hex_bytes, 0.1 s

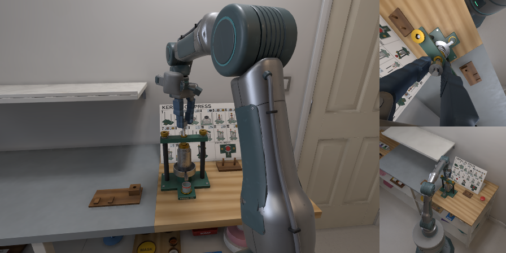R -34 250 703, 1 100 0, -72 0 -70, 26. Base. Camera 515, 0 35 94, 100 1 0

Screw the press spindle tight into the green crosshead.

7DD7F88047FC800AE1CE4800800800
